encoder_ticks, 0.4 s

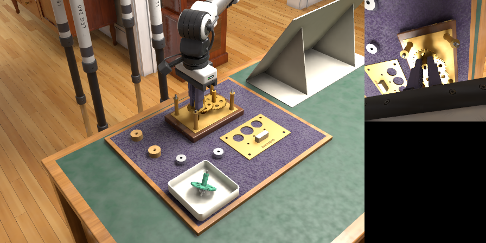R joints -41 92 90 101 88 89 25, 744 -87 91, 0 0 -100, -100 -9 0, 11. Torso joints 605. Base. Camera 1427 -560 697, -66 41 -63, 56 83 -4
1584,3094,3075,3200,3052,3066,2328,11,605,0,0,2048

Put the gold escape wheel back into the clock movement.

1584,3086,3085,3200,3062,3058,2328,0,605,0,0,2048
